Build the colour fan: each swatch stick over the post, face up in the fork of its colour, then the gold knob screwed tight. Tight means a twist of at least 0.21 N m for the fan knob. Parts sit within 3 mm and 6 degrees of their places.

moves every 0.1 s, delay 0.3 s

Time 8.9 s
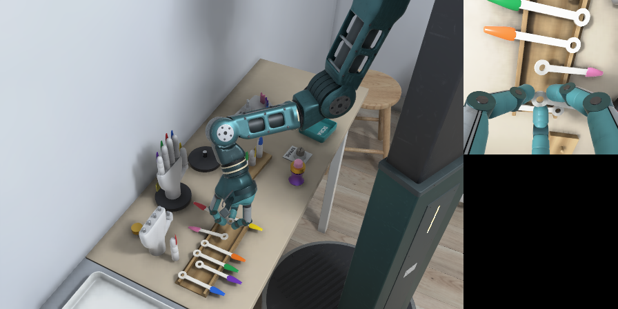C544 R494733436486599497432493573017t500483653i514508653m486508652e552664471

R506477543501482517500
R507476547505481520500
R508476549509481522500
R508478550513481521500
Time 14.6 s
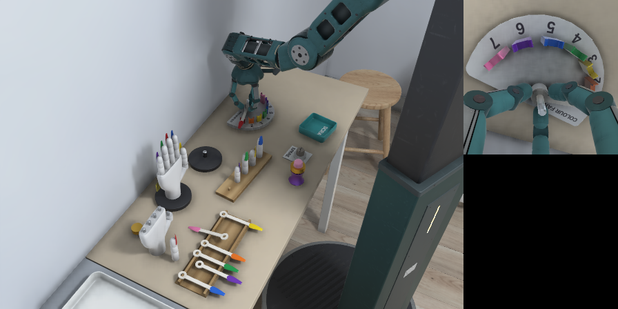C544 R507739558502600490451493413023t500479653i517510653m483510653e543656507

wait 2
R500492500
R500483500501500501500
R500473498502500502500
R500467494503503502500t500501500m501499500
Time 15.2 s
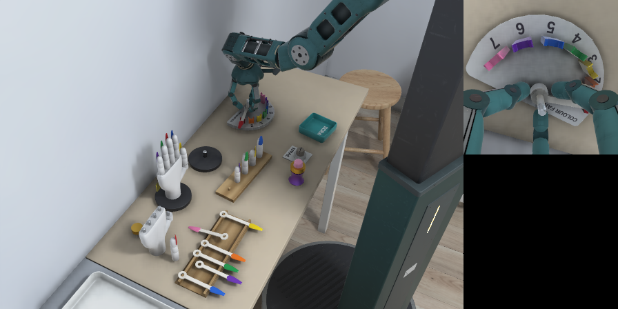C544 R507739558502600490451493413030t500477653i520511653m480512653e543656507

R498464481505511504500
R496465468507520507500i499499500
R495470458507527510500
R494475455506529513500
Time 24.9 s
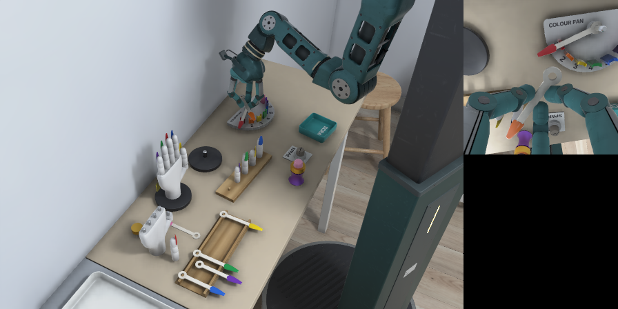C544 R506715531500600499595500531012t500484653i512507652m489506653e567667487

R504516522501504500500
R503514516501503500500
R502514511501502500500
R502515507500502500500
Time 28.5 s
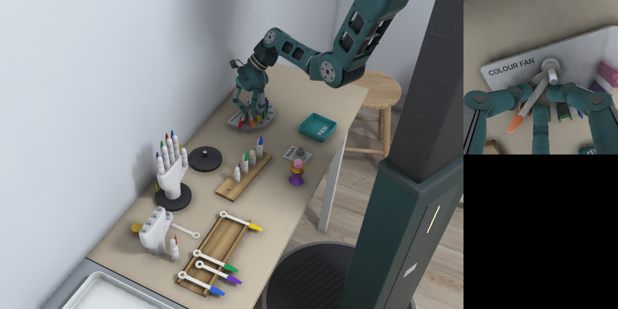C544 R510737550500600500599500516020t500479653i515509652m485508653e562664499

hold
R500493500
R500485500
R500475498
R499469492500498500500
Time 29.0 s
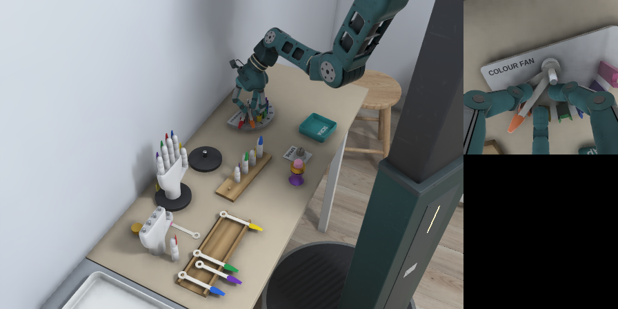C544 R510737550500600500599500516022t500480652i516509652m483510653e562664499

R497466479500495500500
R496468465500491499500t500499500i501501500
R495471455500489499500
R494473451500487500500
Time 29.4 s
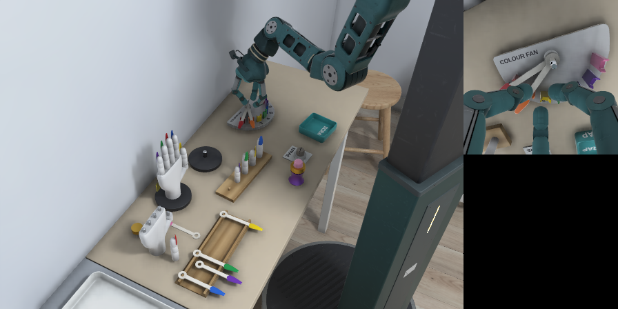C544 R510726549500600500598500518022t500480652i516509652m483510653e563665497

R494477448499487500500
R494481446499486500500
R493486445499486500500
R493490444499486500500
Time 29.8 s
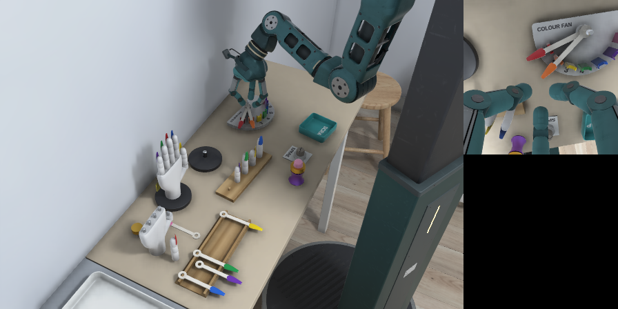C544 R507714530500600501594500534024t500480652i517510652m483510653e567667488

R493494443499486500500
R493498443499485500500
R493503443499485500500
R493507444499486500500
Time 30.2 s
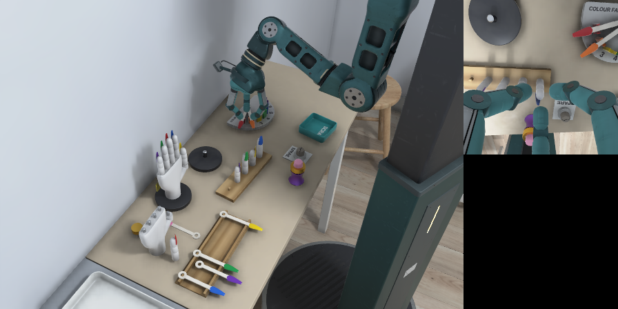C544 R505709508500600501586499551024t500480652i517510652m483510653e572668481

R493512444499486500500
R493516446499486500500
R493522447499486500500
R493525449499487501500
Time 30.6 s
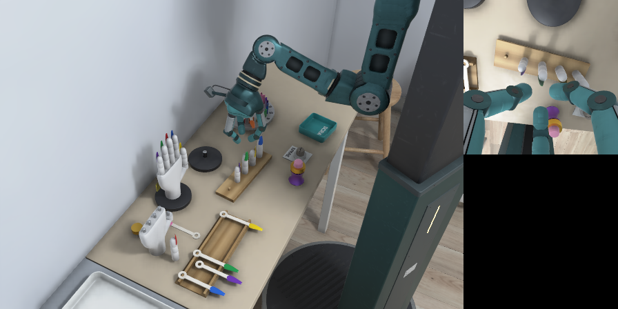C544 R502710485501600501573499568024t500480652i517510652m483510653e576668478

R494527452499488501500
R494527456499489500500
R495525464499491500500
R495523471499493501500
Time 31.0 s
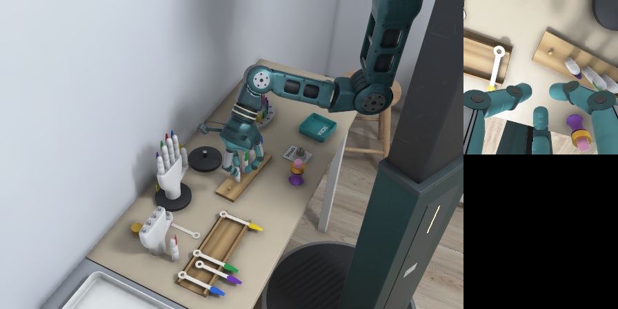C544 R500719463500600501559499581024t500480652i517510652m483510653e576668479

R497522479499495501500
R498521486499496500500
R498518492
R499515496
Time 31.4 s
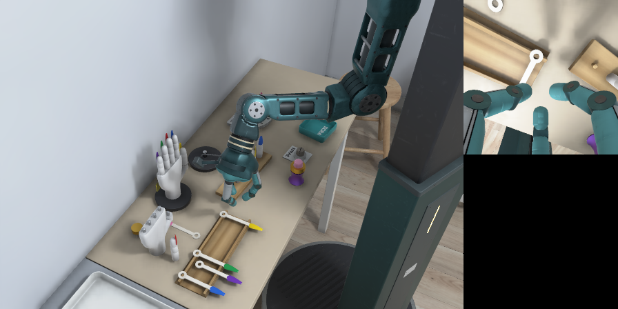C544 R498729449500600501549499587024t500480652i517510652m483510653e571668478

R500509499
hold
hold
hold
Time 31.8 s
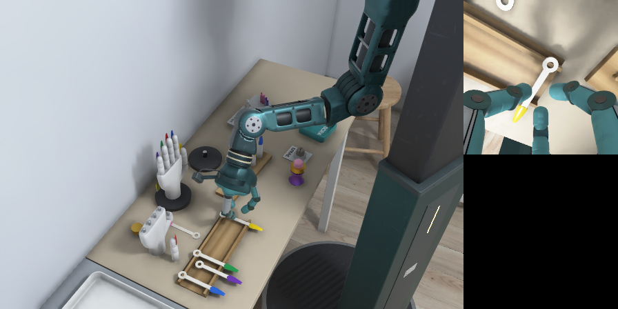C544 R497736446501600500546499589024t500480652i517510652m483510653e568667477

R499505501
R498510501
R498513501
R499513500
R500511500
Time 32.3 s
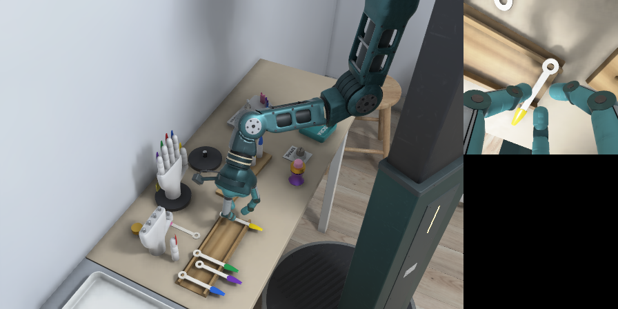C544 R497737446501600500546500589024t500480652i517510652m483510653e568667477

R501507500500499500500
hold
R500501500
hold
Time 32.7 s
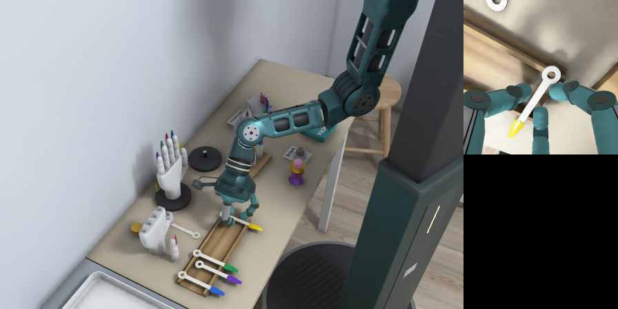C544 R497742446501600500546500589024t500480652i517510652m483510653e567667477

Rt500504500i496498500m505497500
hold
Rt500504500i496498500
Rt500504500i496497500m505497499
Rt500505500i496497500m505497499
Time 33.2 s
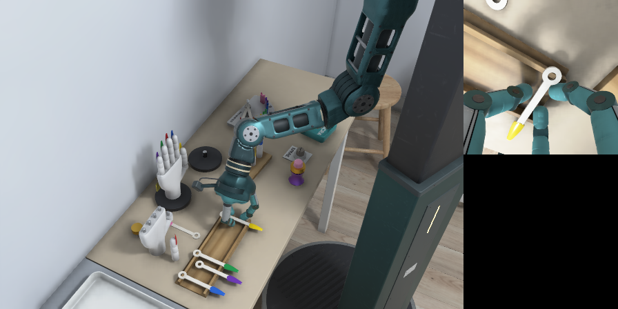C544 R497743446500600500546500589020t500481652i516509652m484509653e566667476

Rt500499500i495497500m501499500
Ri495497500
Rt500499499i494496499
Rt500502499i498499499m502499499
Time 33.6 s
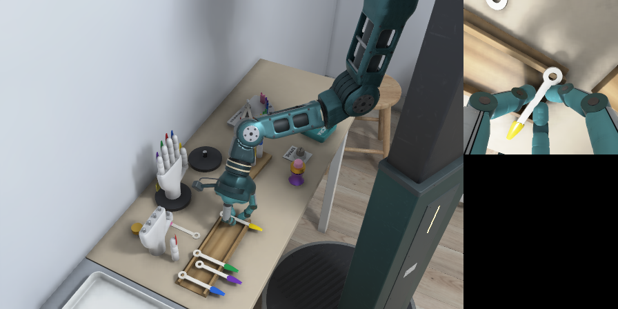C544 R497742446500600500546500589013t500484653i513507653m488507653e566667476

Rt500504499i498499498m503498498
R500499500
R500496500t500503499m502499499
R500493500
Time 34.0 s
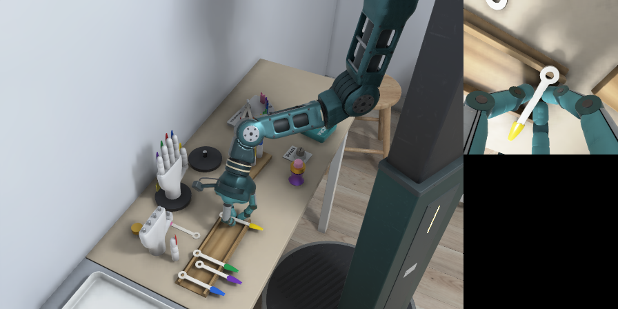C544 R497743446501600500546500589011t500482653i509505653m489506653e566667477

R500490500
R500489500
R500488500
R500491501
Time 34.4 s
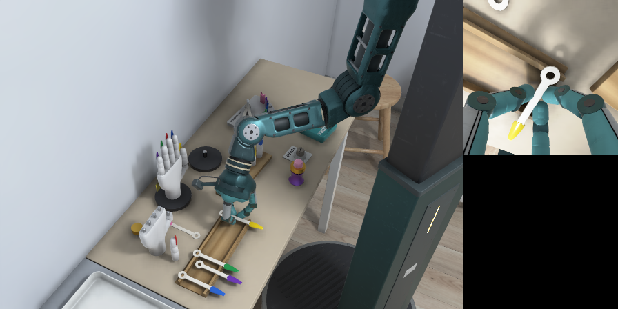C544 R497741446500600500546500589010t500483653i509505652m490506652e567667477

hold
R500499500
hold
hold
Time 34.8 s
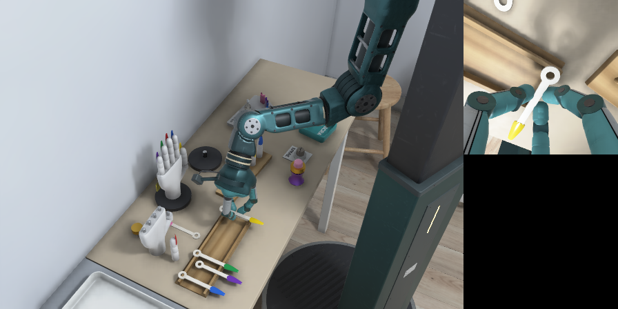C544 R497737446500600500546500589010t500483653i509505652m490506652e568667477

hold
R500494505500501500500
R501488511500502500500
R503481519500503500500
R504476524500503500500
R505469531500504500500
R506464536500505500500
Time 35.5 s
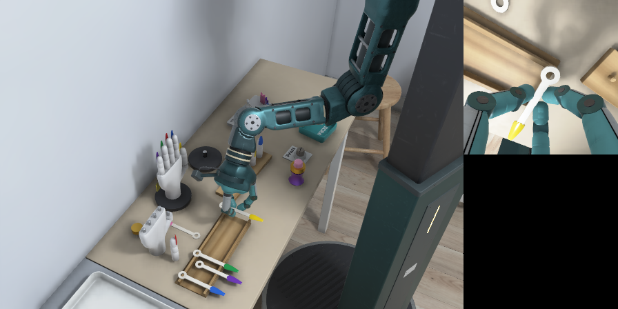C544 R497734448500600500547500588010t500483653i509505652m490506652e569667477

R506462540500506500500
R506462543501507500500
R507464545501507499500
R507466547501507499500
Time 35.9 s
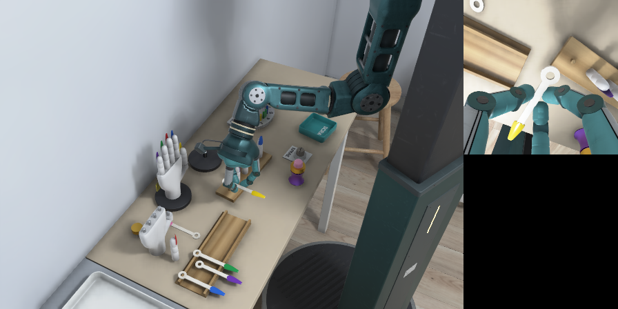C544 R499722460500600499552501586010t500483653i509505652m490506652e574668479

R506469549501507499500
R507473551500508499500
R508480554500508499500
R508489557501508500500
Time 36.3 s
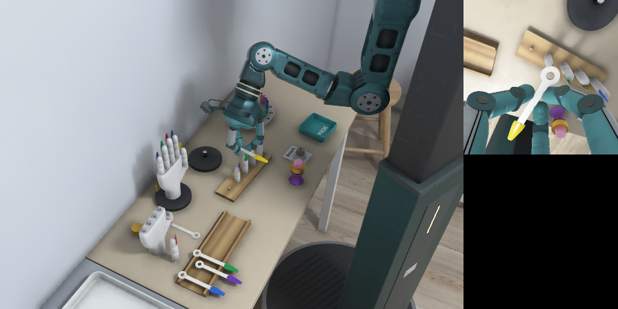C544 R502707478500600500560501580010t500483653i509505652m490506652e574668479

R508499558501508500500
R508508557501509499500
R508516556501509499500
R507522554501508499500
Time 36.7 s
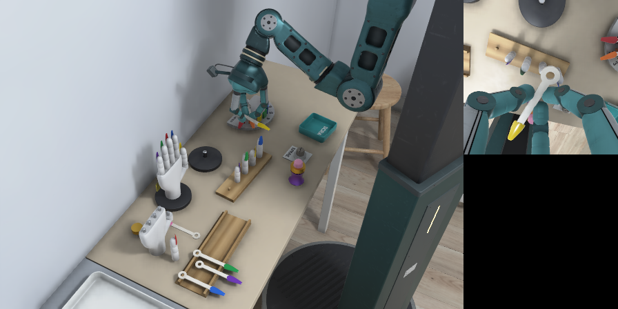C544 R505699500500600499568501573010t500483653i509505652m490506652e569667482

R507527552501507500500
R507530550501507500500
R507532546501507500500
R506531541501506500500
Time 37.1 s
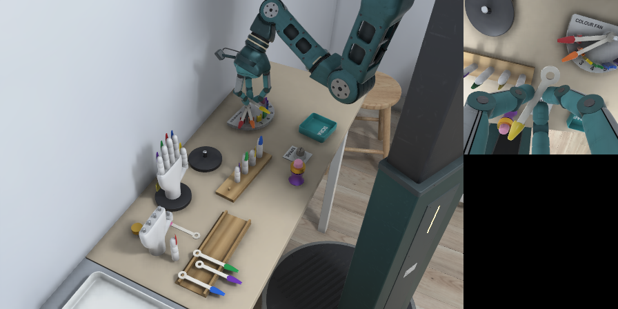C544 R508704522500600499577500564010t500483653i509505652m490506652e565667489

R505527534501505500500
R504522528501504500500
R503518520501503500500
R502516514500502500500
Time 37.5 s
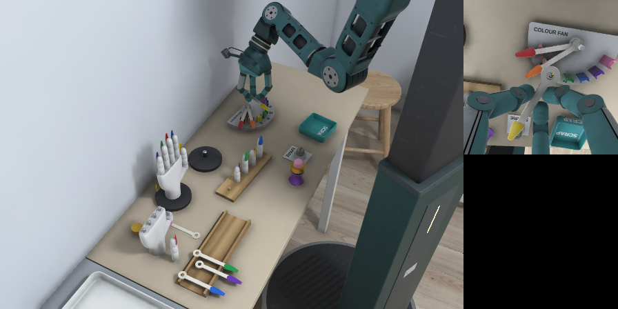C544 R511717541500600500582500557010t500483653i509505652m490506652e562665497

R502516509500502500500
R501515507
R501515504
R500513503
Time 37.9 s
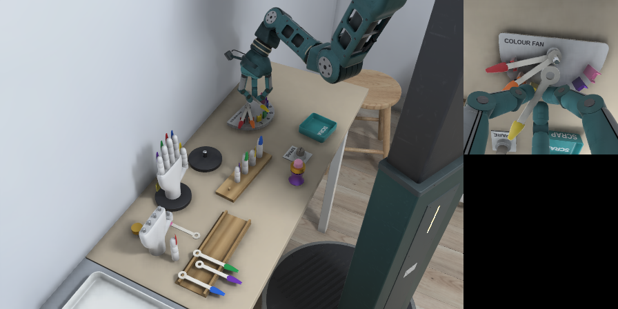C544 R513725550500600500585500553010t500483653i509505652m490506652e561663503

R500508501
hold
hold
R500500499500501500500
